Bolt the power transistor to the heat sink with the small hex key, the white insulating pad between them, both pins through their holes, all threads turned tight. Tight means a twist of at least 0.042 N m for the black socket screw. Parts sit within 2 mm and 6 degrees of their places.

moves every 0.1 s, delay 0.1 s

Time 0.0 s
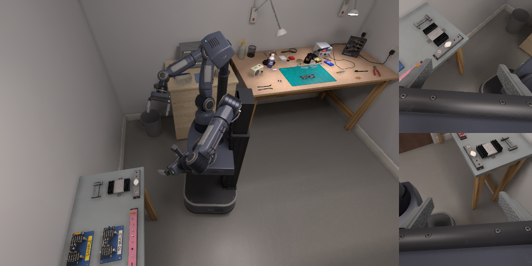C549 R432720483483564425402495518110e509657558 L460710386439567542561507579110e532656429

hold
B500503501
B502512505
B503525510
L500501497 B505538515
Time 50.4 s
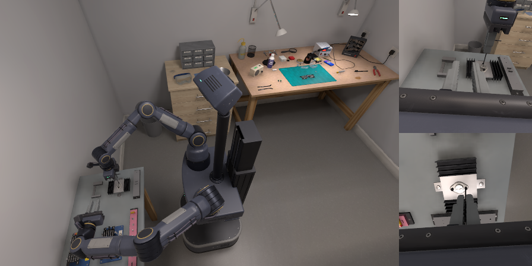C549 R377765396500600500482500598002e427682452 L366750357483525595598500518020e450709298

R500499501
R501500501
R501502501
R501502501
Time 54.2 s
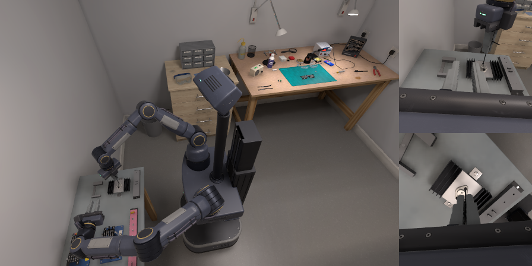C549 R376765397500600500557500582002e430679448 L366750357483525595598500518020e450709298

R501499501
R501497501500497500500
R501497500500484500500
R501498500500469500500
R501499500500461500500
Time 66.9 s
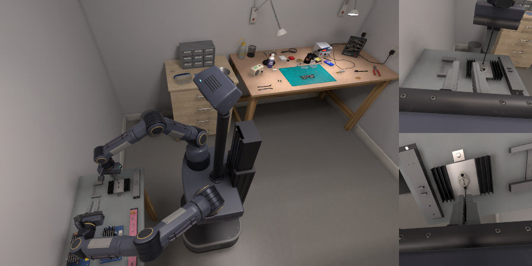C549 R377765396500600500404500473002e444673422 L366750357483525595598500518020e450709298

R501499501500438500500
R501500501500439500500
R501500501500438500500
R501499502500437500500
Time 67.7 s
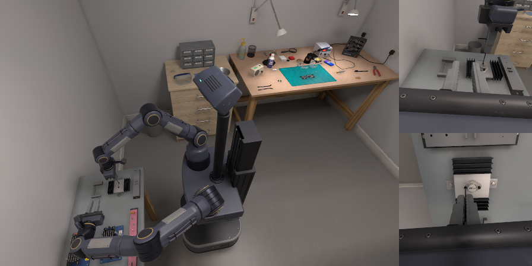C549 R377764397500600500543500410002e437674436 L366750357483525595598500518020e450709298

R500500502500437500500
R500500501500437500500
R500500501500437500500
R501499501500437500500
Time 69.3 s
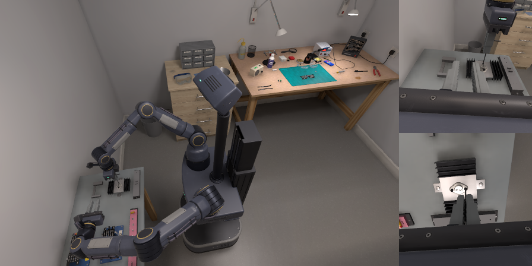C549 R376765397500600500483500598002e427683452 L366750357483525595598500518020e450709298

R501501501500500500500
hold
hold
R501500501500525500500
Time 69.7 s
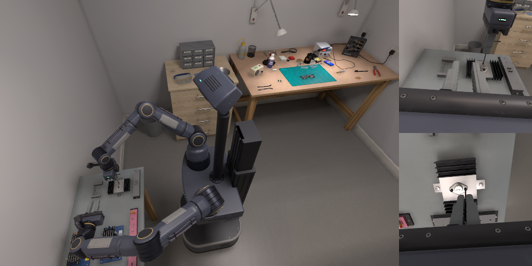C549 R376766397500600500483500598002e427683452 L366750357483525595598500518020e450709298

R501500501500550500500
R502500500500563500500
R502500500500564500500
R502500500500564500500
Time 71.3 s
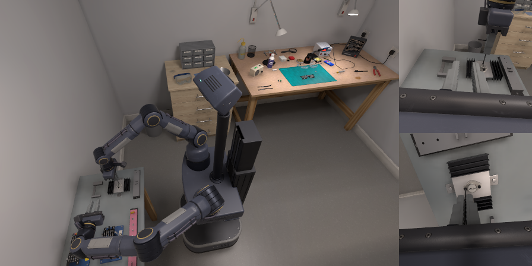C549 R377766397500600500484500401002e440673430 L366750357483525595598500518020e450709298

R501500500500563500500
R500500500500564500500
R500500500500563500500
R500500500500564500500
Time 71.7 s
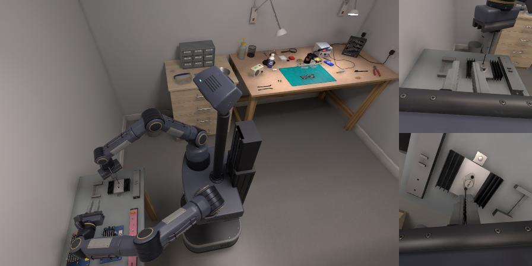C549 R377766396500600500413500451002e443674422 L366750357483525595598500518020e450709298

R500500500500564501500
R500500500500565501500
R500499501500559501500
R501497501
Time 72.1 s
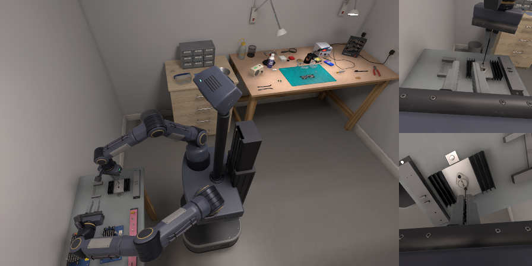C549 R377766396500600500406500535002e446675415 L366750357483525595598500518020e450709298

R501494501499500500500
R501494501499469500500
R501497502500449500500
R501500502500440500500
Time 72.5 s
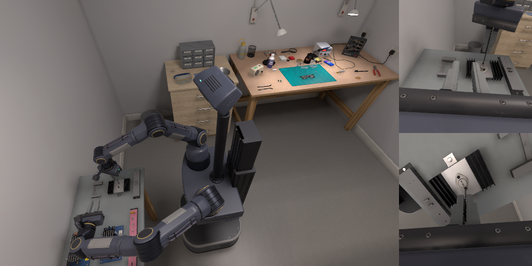C549 R377764396500600500401500517002e446674416 L366750357483525595598500518020e450709298

R501499501500438500500
R501499501500437500500
R501499501500438500500
R501500502500438500500
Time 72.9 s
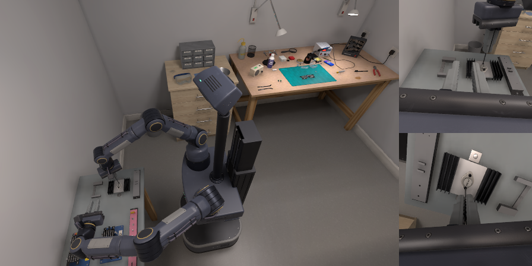C549 R377765396500600500432500427002e442673426 L366750357483525595598500518020e450709298

R501500502500438500500
R501499501500437500500
R501499501500438500500
R501499501500437500500
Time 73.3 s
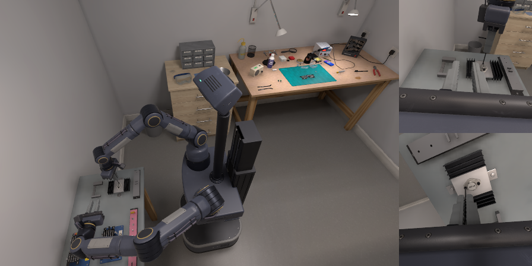C549 R377765397500600500513500401002e439673433 L366750357483525595598500518020e450709298

R501499502500439500500
R500499501500438500500
R500500501500437500500
R501500501500438500500
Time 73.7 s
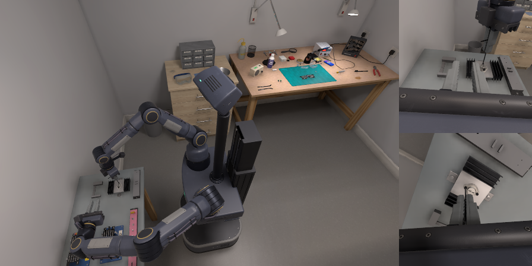C549 R377765397500600500584500445002e435675439 L366750357483525595598500518020e450709298

R501500501500437500500e493505511
R500499501500438500500
R500499501500439500500
R500499501500437500500
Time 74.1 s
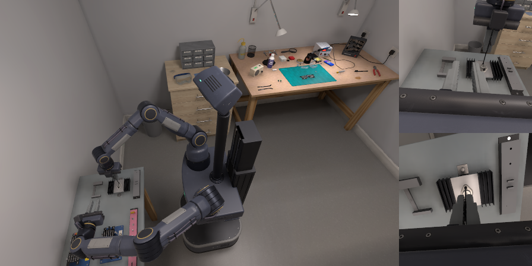C549 R376765397500600500595500530002e432677444 L366750357483525595598500518020e450709298

R501500501499437500500
R500500500499438500500
R501500500500437501500
R501499500500438501500
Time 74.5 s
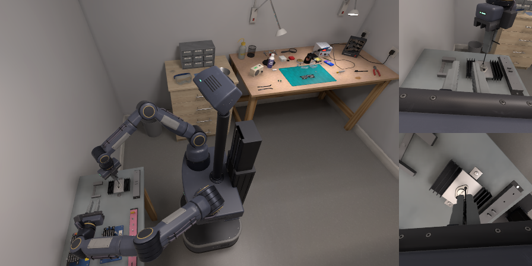C549 R376765397500600500537500593002e429680449 L366750357483525595598500518020e450709298

R501499500500442500500
R500501501500461500500
R501503501
R501503500
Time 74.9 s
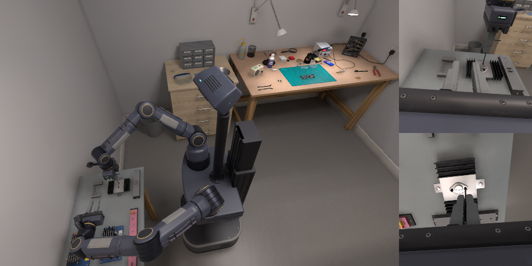C549 R376765397500600500483500599002e427682452 L366750357483525595598500518020e450709298

R501502501500500500500
hold
hold
hold
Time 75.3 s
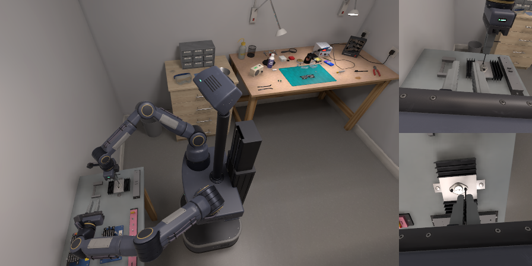C549 R376766397500600500483500598002e427683452 L366750357483525595598500518020e450709298

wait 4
R500500501
hold
hold
R501500501500525501500
R501500501500550501500
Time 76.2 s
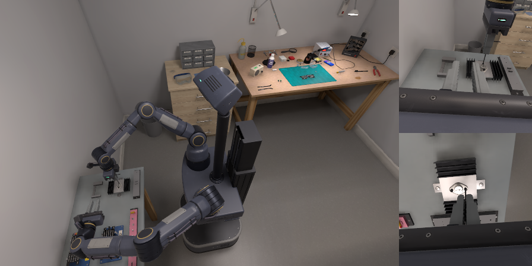C549 R376766397500600500494500600002e427682451 L366750357483525595598500518020e450709298

R501500501500562500500
R501500501500564500500
R501500501500563500500
R502500501500564500500
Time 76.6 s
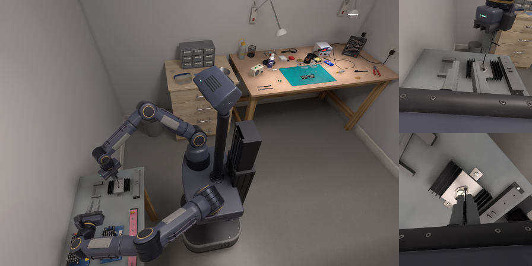C549 R376766397500600500574500568002e431679447 L366750357483525595598500518020e450709298

R501500501500564500500
R502500501500565500500
R501500500500563500500
R501500500500563500500
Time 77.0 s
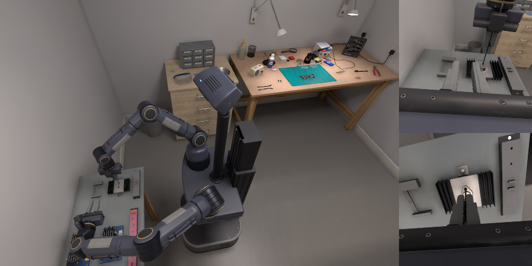C549 R377766397500600500599500484002e434676441 L366750357483525595598500518020e450709298

R501500500500563500500
R501500500500565500500
R501500500500564500500
R501500500500564500500
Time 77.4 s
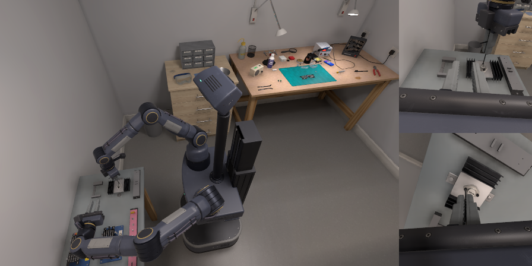C549 R377766397500600500550500413002e437674435 L366750357483525595598500518020e450709298

R501500500500564501500
R500500500500563501500
R500500500500564500500
R500500501500564500500e508501479
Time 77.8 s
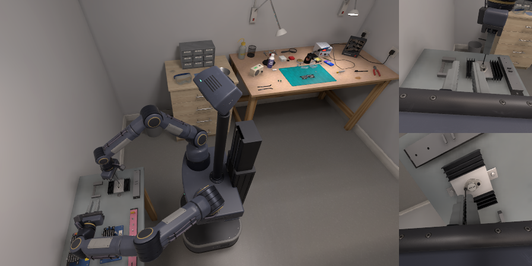C549 R377766396500600500462500407002e440674428 L366750357483525595598500518020e450709298

R500500501500563501500
R500500501500563501500
R500500501500564501500
R500500501500563500500
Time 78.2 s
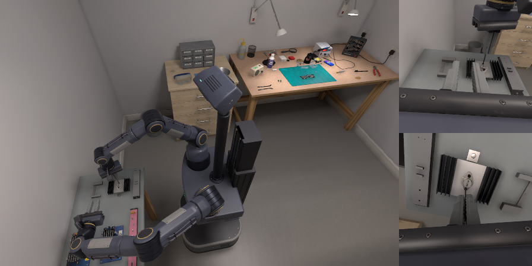C549 R377766396500600499404500472002e444674420 L366750357483525595598500518020e450709298

R500500501500563500500
R500500501500559500500
R501497501501532501500
R501495501501499501500
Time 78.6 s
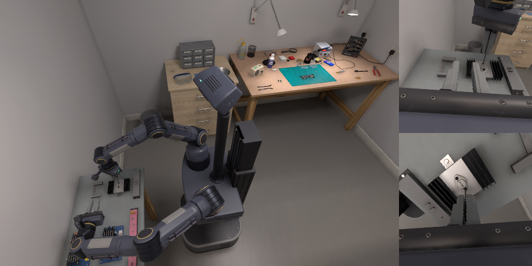C549 R377766396500600500410500543002e447675414 L366750357483525595598500518020e450709298

R501495501500468500500
R500497502500449500500
R500499502500440500500
R501499501500438500500
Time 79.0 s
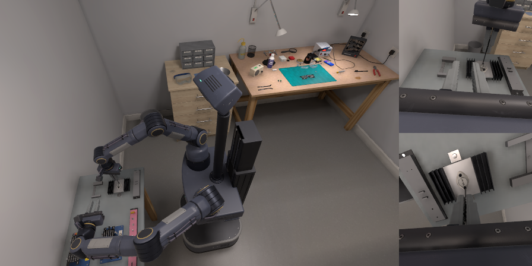C549 R376765397499600500401499484002e445674420 L366750357483525595598500518020e450709298

R501499501500438500500
R501499501500438500500
R502500501500439500500
R502500501500438500500
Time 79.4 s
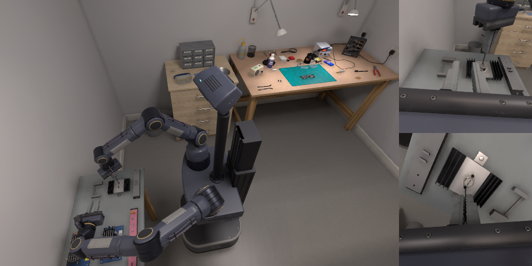C549 R377765397499600500448500414002e441673427 L366750357483525595598500518020e450709298

R501499502500437500500
R501499502500438500500
R501499501500437500500
R501499501500437500500
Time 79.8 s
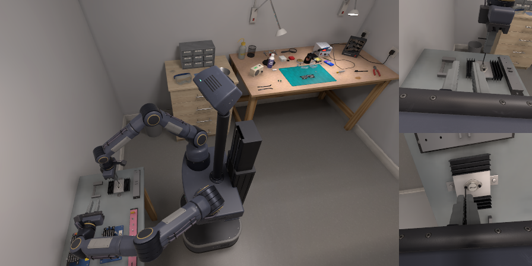C549 R377765397500600500533500406002e438673434 L366750357483525595598500518020e450709298

R500499501500437500500e492505511
R500499501500438500500
R501500501500438500500
R501500501500438501500
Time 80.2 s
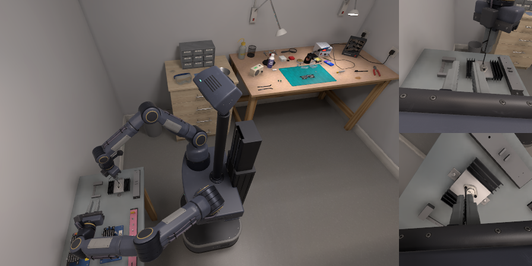C549 R377765397500600500594500465002e435675440 L366750357483525595598500518020e450709298

R500500501500438501500
R500499501500436501500
R500499501500438500500
R501499501500437500500
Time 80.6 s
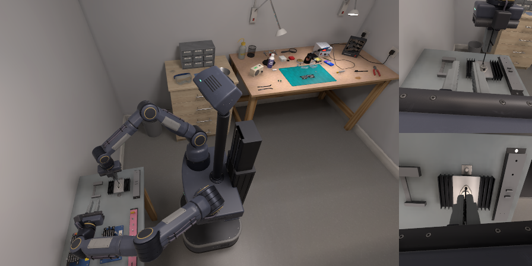C549 R376765397500600500587500549002e432677445 L366750357483525595598500518020e450709298

R501500500500437500500
R501500500500438501500
R500499500500438501500
R501499500500442500500
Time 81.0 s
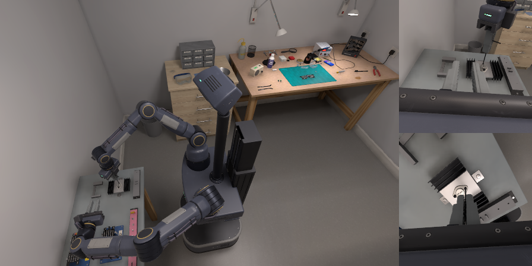C549 R376765397499600500517500599002e429680450 L366750357483525595598500518020e450709298

R501501500500462500500
R501504501500484500500
hold
R501502501
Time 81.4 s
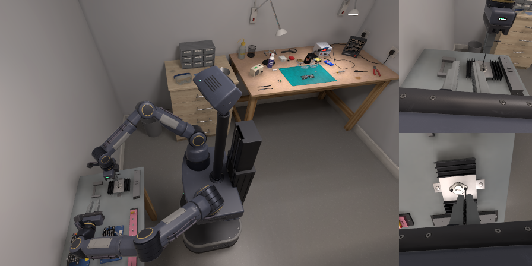C549 R376766397500600500482500598002e427682452 L366750357483525595598500518020e450709298

hold
hold
hold
R501500501500525500500
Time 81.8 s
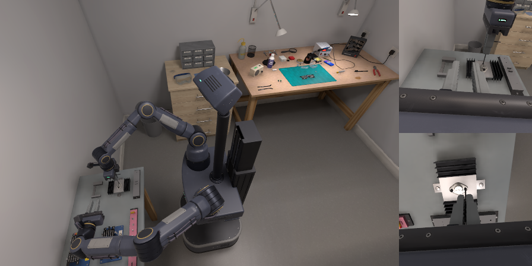C549 R376766397500600499483500599002e427682452 L366750357483525595598500518020e450709298

R501500501500550500500
R501500501500563500500
R501500501500563500500
R501500501500564500500
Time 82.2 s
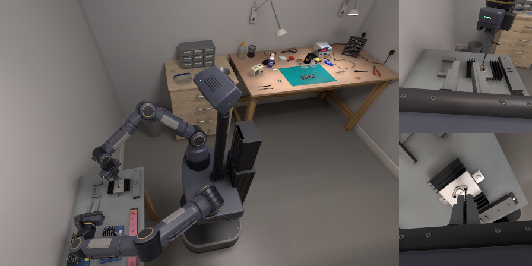C549 R376766397500600499557501582002e430679448 L366750357483525595598500518020e450709298

R501500501500560500500
R501500501500547500500
R501500501500532500500
R501500500500523500500
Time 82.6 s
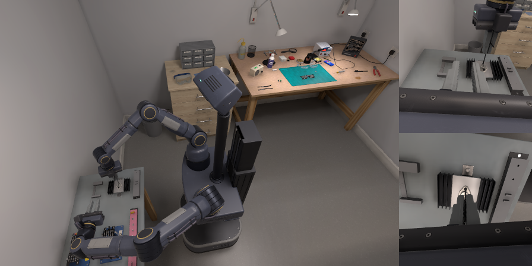C549 R377766397500600500596500529002e432677444 L366750357483525595598500518020e450709298

R501500500500521500500
R501500500500521500500
R501500501500523500500
R501500500500537500500
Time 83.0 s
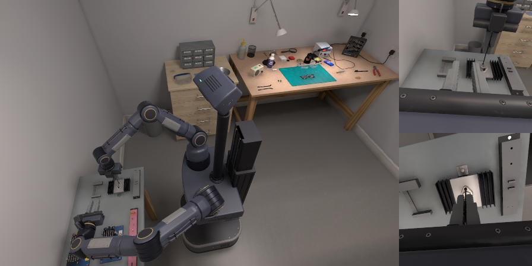C549 R377766397500600500600500498002e433676442 L366750357483525595598500518020e450709298

R501500500500553500500
R501500500500562500500
R501500500499563500500
R501500500499564500500
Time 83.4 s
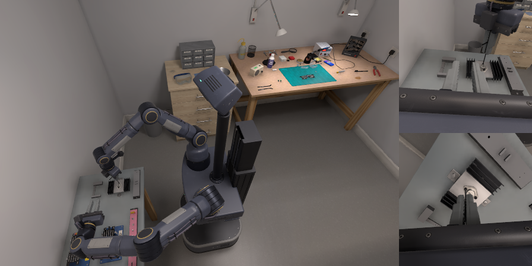C549 R377766397500600500569500427002e436674437 L366750357483525595598500518020e450709298

R501500500500564500500
R501500500500564500500
R500500500500562500500
R500500500500562500500
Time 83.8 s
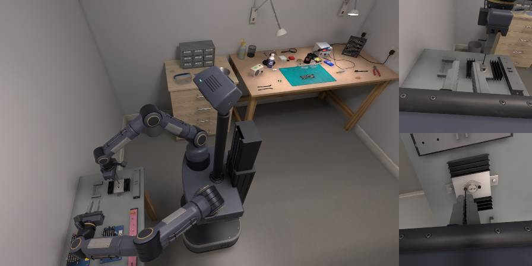C549 R377766397500600499487500401002e439673430 L366750357483525595598500518020e450709298

R500500500500565500500
R500500501500565501500e510501477
R500500501500563501500
R500500501501563500500
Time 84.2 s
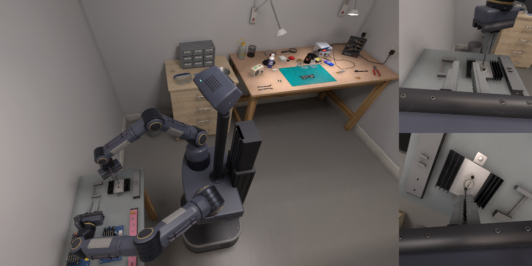C549 R377766396500600499414500449002e443674422 L366750357483525595598500518020e450709298

R500500501500562500500
R500500501500560500500
R500500501500556501500
R500500501501535500500
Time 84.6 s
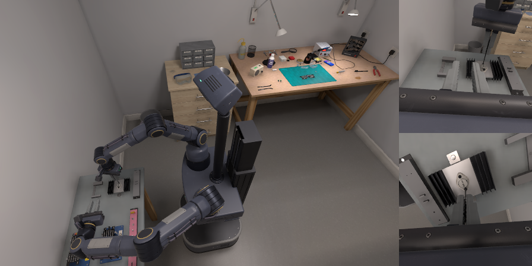C549 R377766396500600499405500530002e446675415 L366750357483525595598500518020e450709298

R501500501501515500500
hold
R501500501500500501500
hold
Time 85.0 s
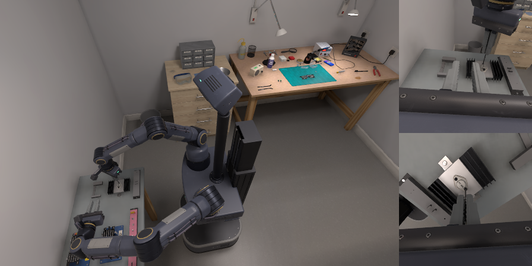C549 R377766396500600500409500543002e447676413 L366750357483525595598500518020e450709298

hold
R501497501500496500500
R501495501500489500500
R501495502500470500500
